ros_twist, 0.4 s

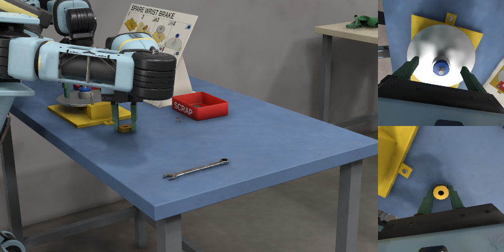R 377 -188 17, 0 0 -100, 78 -63 0, 36. L 367 51 66, 0 0 -100, 100 0 0, 103. Base. Camera -326 -1636 533, 50 81 -31, 84 -54 -2

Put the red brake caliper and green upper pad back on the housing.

right_twist: {linear: {x: 0.001, y: 0.010, z: 0.099}, angular: {x: -0.02, y: 0.00, z: 0.09}}
right_gripper: {position: 0.026}
left_twist: {linear: {x: 0.022, y: 0.045, z: 0.143}, angular: {x: 0.00, y: 0.00, z: 0.00}}
left_gripper: {position: 0.103}
cmd_vel: {linear: {x: 0.000, y: 0.000}, angular: {z: 0.000}}
